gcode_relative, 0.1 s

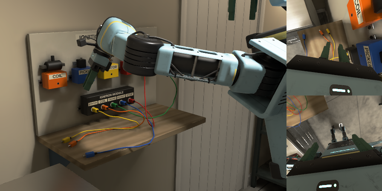R 298 20 1354, 0 0 -100, 0 -100 0, 110. L 536 545 1118, 15 42 -89, 94 -34 0, 26. Camera -470 1021 1383, 78 -56 -26, -58 -81 0

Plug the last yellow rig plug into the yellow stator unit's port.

T2 G91 G1 X-2.4 Y14.7 Z-13.7 A-0.4 B0.3 C3.7 S26.4
